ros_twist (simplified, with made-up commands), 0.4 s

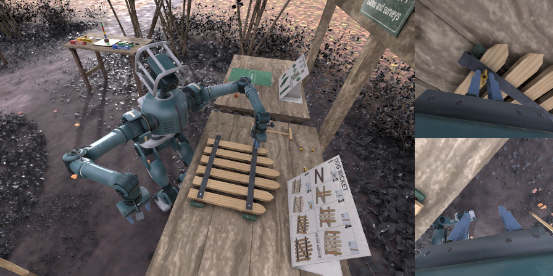R 426 -448 141, 0 0 -100, -1 -100 0, 64. L 503 288 68, 0 0 -100, 82 -57 0, 16. Base. Camera 876 -546 922, -50 54 -68, 72 70 2

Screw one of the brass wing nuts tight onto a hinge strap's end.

right_twist: {linear: {x: 0.000, y: 0.000, z: 0.000}, angular: {x: 0.00, y: 0.00, z: 0.00}}
right_gripper: {position: 0.064}
left_twist: {linear: {x: 0.000, y: 0.000, z: -0.019}, angular: {x: 0.00, y: 0.00, z: 0.00}}
left_gripper: {position: 0.000}
cmd_vel: {linear: {x: 0.000, y: 0.000}, angular: {z: 0.000}}
